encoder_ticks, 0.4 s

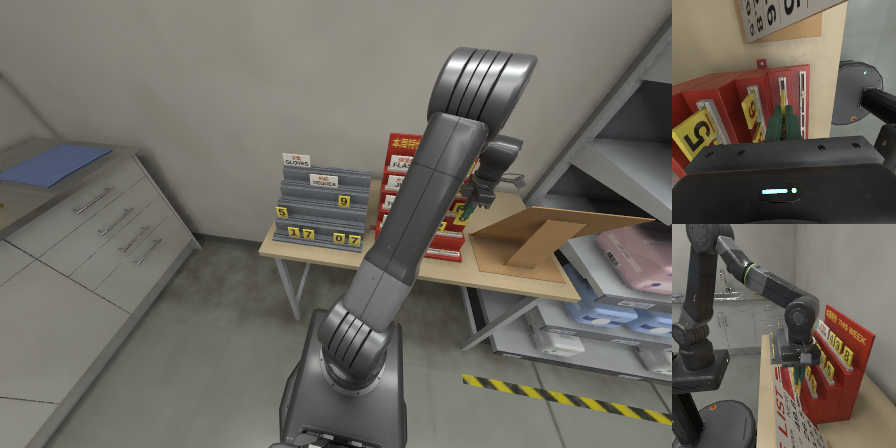R joints 28 41 74 0 66 62, 516 -316 180, -1 0 -100, -100 -1 1, 4. Torso joints 460. Base. Camera -90 12 702, 67 12 -73, 18 -98 0
2366,2512,2885,2048,2799,2751,4,460,0,0,2048

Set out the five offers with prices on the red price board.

2369,2550,2905,2046,2739,2748,0,460,0,0,2048
